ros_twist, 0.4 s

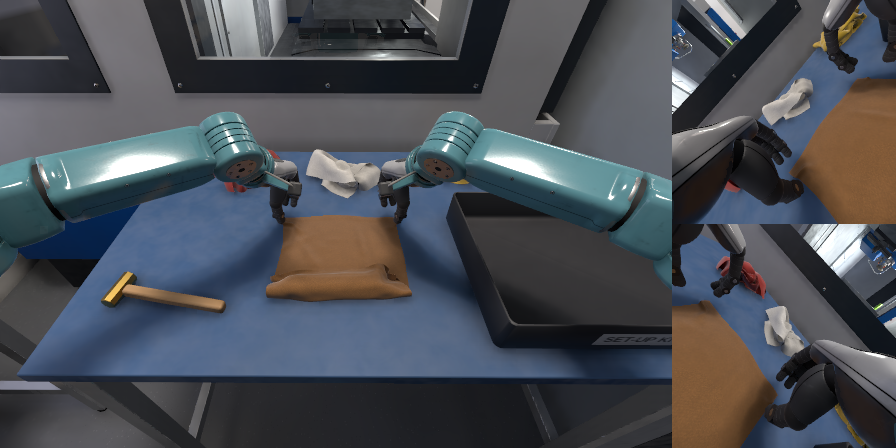R 667 -111 62, 4 -1 -100, 97 24 3, 35, tips 14 21 124, 22 72 126, 4 72 125. L 667 97 62, 4 1 -100, -97 24 -3, 35, tips 14 -22 124, 22 -72 126, 3 -72 125. Base. Head 0 43. Camera 198 0 458, 73 0 -68, 0 -100 0

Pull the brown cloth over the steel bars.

right_twist: {linear: {x: 0.022, y: 0.001, z: -0.044}, angular: {x: 0.02, y: 0.06, z: -0.43}}
right_gripper: {position: 0.035}
right_thumb: {thumb_x: 0.000, thumb_y: 0.000, thumb_z: 0.000}
right_index: {index_x: 0.000, index_y: 0.000, index_z: 0.000}
right_middle: {middle_x: 0.000, middle_y: 0.000, middle_z: 0.000}
left_twist: {linear: {x: 0.020, y: 0.003, z: -0.043}, angular: {x: -0.02, y: 0.06, z: 0.42}}
left_gripper: {position: 0.034}
left_thumb: {thumb_x: 0.000, thumb_y: 0.000, thumb_z: 0.000}
left_index: {index_x: -0.002, index_y: 0.000, index_z: -0.002}
left_middle: {middle_x: 0.000, middle_y: 0.000, middle_z: 0.000}
cmd_vel: {linear: {x: 0.000, y: 0.000}, angular: {z: 0.000}}
head: {pan: 0.00, tilt: 0.00}
